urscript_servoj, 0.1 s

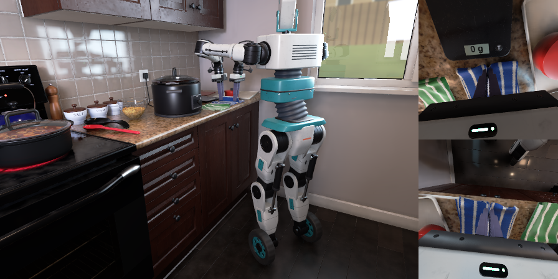R joints 78 -1 -82 87 73 -94 59, 415 95 941, 9 6 -99, -45 89 1, 5. L joints 99 27 -109 79 107 -78 -105, 512 145 937, -9 -5 -99, 44 -90 0, 5. Torso joints 401. Base. Camera -1060 1061 1226, 85 -43 -31, -47 -88 -3
servoj([1.3663, -0.0190, -1.4375, 1.5177, 1.2686, -1.6328, 1.0368]) # right
rq_move(245) # right
servoj([1.7206, 0.4766, -1.9092, 1.3865, 1.8595, -1.3603, -1.8403]) # left
rq_move(244) # left
set_torso([0.401])
set_base([0.000, 0.000, 0.0000])

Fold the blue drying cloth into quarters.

servoj([1.3823, -0.0226, -1.4203, 1.5177, 1.2831, -1.6508, 1.0371]) # right
rq_move(255) # right
servoj([1.7362, 0.4801, -1.8973, 1.3901, 1.8676, -1.3812, -1.8386]) # left
rq_move(240) # left
set_base([0.000, 0.000, 0.0001])
